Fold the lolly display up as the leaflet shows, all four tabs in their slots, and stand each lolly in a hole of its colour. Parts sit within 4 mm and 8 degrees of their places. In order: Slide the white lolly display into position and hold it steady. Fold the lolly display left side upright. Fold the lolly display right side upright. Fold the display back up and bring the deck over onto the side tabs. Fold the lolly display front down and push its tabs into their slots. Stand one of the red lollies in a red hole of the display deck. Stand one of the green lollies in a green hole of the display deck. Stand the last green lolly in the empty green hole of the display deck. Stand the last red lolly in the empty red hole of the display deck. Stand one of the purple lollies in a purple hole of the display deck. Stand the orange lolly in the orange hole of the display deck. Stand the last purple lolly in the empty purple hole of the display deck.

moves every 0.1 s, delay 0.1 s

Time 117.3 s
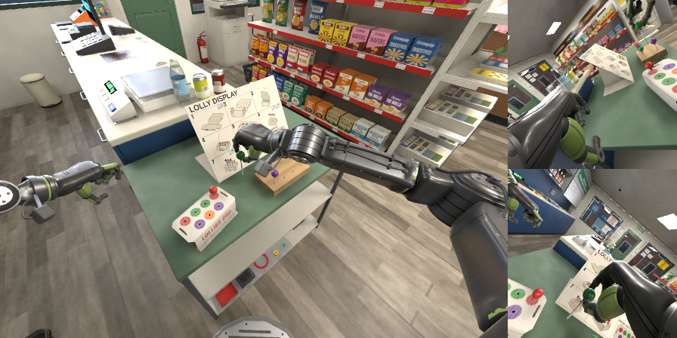C546 R489598355467589531435455561011t515529624i515564625m506545563r490543556l478541551e593574297 L399615339518593533456538419028t516483607i516423608m506456574r490459566l478461559e370582230

R452500472500493500500e465507513
R452502472501493501500e463509511
R460515477500495501500
R476535485500497500500
R490538492
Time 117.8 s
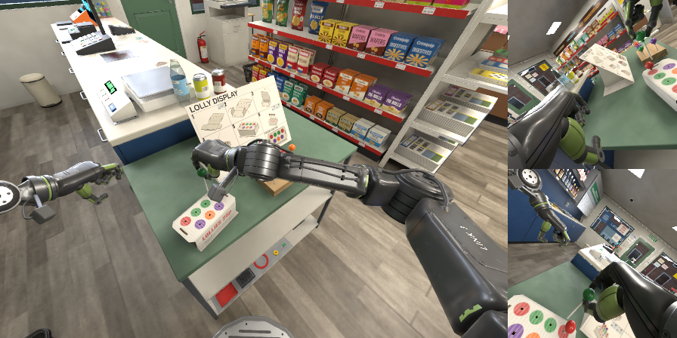C546 R464603342464589527429455553011t515529624i515564625m506545563r490543556l478541551e575579303 L399615339518593533456538419028t516483607i516423608m506456574r490459566l478461559e371582230

R498524497
R501508499
R501502499
hold
hold
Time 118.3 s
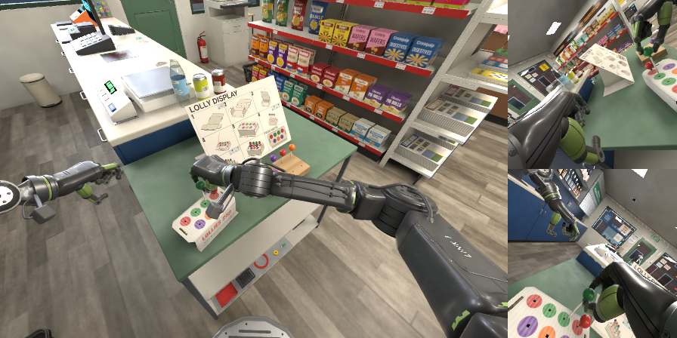C546 R462613341464589527428455553011t515529624i515564625m506545563r490543556l478541551e573587301 L399615339518593533456538419028t516483607i516423608m506456574r490459566l478461559e370582230

hold
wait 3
R501499500499500502500t500510498l500500499
R502500500498500504500
R502502500
R501502500499500502500
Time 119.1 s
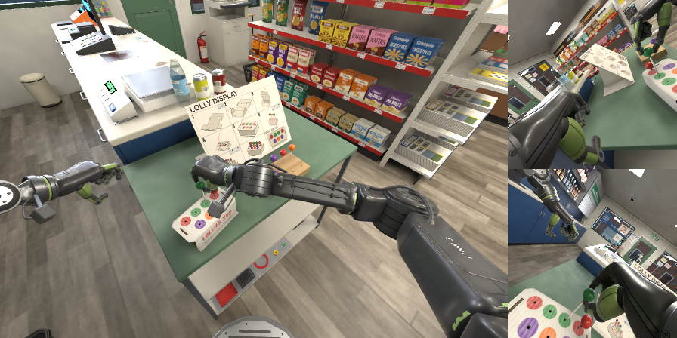C546 R463613341461588525430453554011t515529624i515564625m506545563r490543556l478541551e573588300 L399615339518593533456538419028t516483607i516423608m506456574r490459566l478461559e371582230

R500502499
R501502499
R501501499
R501502499
R501503499
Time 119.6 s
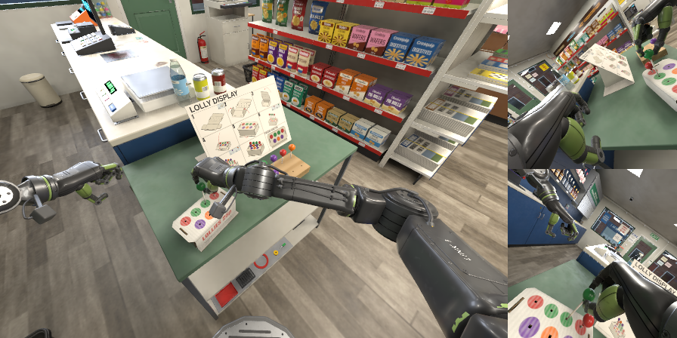C546 R462615341460588525430453554011t514529624i515564625m506545563r490543556l478541551e573590299 L399615339518593533456538419028t516483607i516423608m506456574r490459566l478461559e371582230

R501503499
R501499499
hold
hold
hold
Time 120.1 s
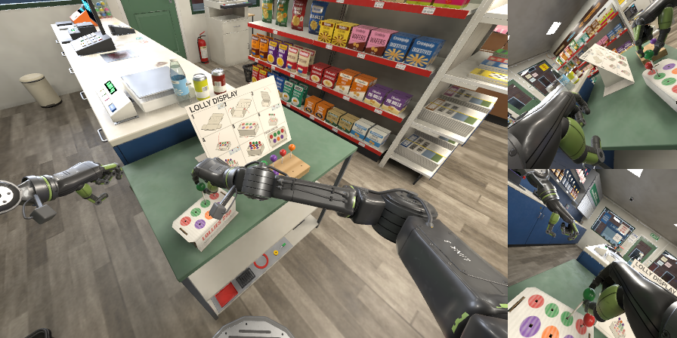C546 R462615341460588525430453554010t514529624i515565625m506545563r490543556l478541551e573590299 L399615339518593533456538419028t516483607i516423608m506456574r490459566l478461559e371582230

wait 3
R501500499
R501501498
R501503498
R501504499
R501499499
R501498499
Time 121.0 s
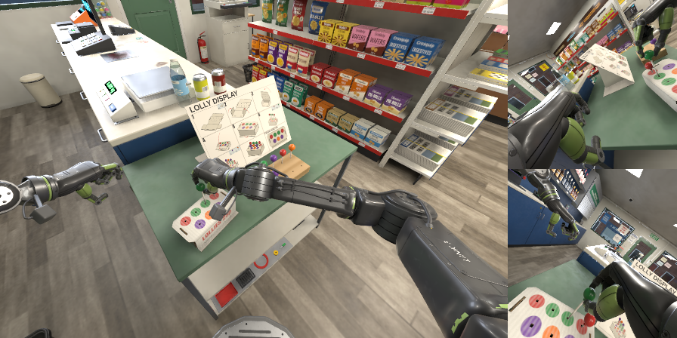C546 R462616341459588525430452554010t514530624i515565625m506545563r490543556l478541551e573590299 L399615339518593533456538419028t516483607i516423608m506456574r490459566l478461559e371582231

hold
hold
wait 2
R501498499
R501497499
R501496498501500500500
